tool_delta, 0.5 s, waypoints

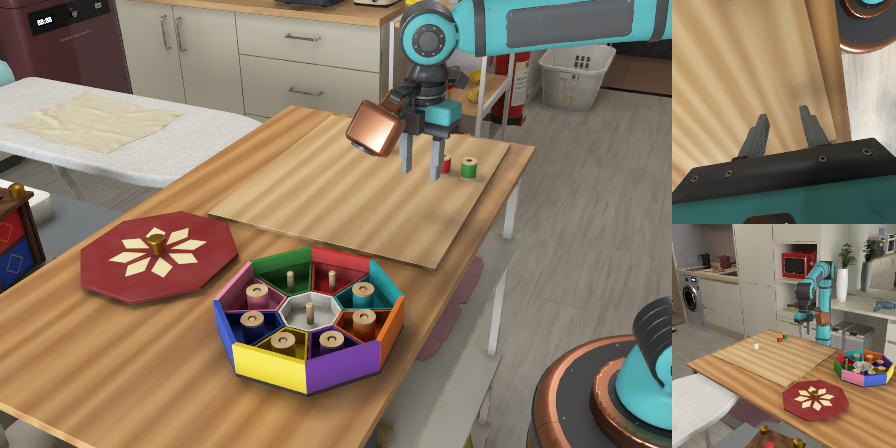R 130 485 978, 0 100 -1, 82 0 -57, 43. Base. Camera 579, -1 52 86, 100 2 0

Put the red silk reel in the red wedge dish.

R657463512500501496500 B500500500
